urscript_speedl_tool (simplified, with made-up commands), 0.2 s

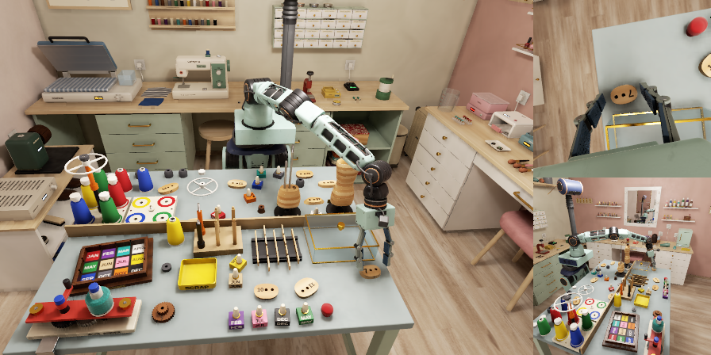R 349 771 676, 8 94 -34, -97 0 -22, 78. Base. Camera 1683, 2 57 82, 100 -3 0

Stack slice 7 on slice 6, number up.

speedl(in_tool([-0.032, -0.002, 0.082, 0.00, 0.00, 0.00]), a=5)
rq_move(111)
set_base([0.000, 0.000, 0.00])
